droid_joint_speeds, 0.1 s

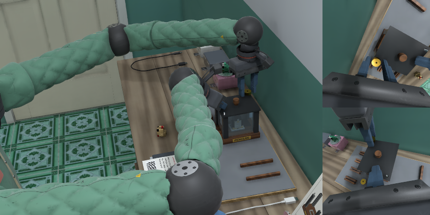R joints 100 16 -98 103 -124 59 67, 801 217 917, 60 39 -70, 54 -84 0, 0. L joints 88 41 -76 84 -94 102 -33, 900 278 918, 0 0 -100, -96 -27 0, 33. Torso joints 490. Camera 518 -1003 1732, 6 84 -54, 99 -14 -9

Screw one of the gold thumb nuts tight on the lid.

[0.00, 0.00, 0.00, 0.00, 0.00, 0.00, 0.00, 1.00, 0.00, 0.00, 0.00, 0.00, 0.00, 0.00, 0.00, 0.84, 0.000]
